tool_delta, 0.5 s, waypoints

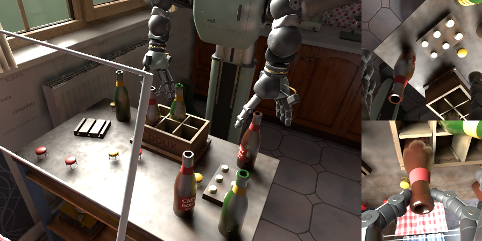R -84 472 857, -10 95 -28, 89 -4 -46, 19, tips 0 -20 144, 23 77 145, 0 17 146, -23 86 142. L 257 426 629, -1 100 0, -96 -1 -29, 126, tips 0 76 145, 23 -74 147, 0 -74 147, -23 -74 147. Base. Camera 702, 3 57 82, 100 -5 0

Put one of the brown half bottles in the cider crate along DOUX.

R502500504500500500485t500513495i500500500m500481492r500500500 L500500500 B500500500
